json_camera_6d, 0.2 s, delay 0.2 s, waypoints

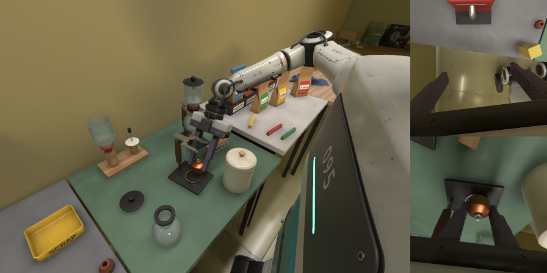R -23 93 640, -29 93 22, 83 36 -42, 44. L -257 268 91, -4 79 61, 43 -54 73, 128. Base. Camera 523, 4 -79 -61
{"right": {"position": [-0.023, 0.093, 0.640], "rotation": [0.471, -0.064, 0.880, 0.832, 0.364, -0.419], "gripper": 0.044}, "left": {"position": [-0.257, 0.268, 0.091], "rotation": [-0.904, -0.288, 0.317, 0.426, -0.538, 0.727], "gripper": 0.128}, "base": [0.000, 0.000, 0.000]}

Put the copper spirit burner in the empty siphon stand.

{"right": {"position": [-0.037, 0.104, 0.629], "rotation": [0.461, -0.064, 0.885, 0.837, 0.362, -0.410], "gripper": 0.034}, "left": {"position": [-0.257, 0.268, 0.091], "rotation": [-0.904, -0.287, 0.317, 0.426, -0.539, 0.726], "gripper": 0.128}, "base": [0.000, 0.000, 0.000]}
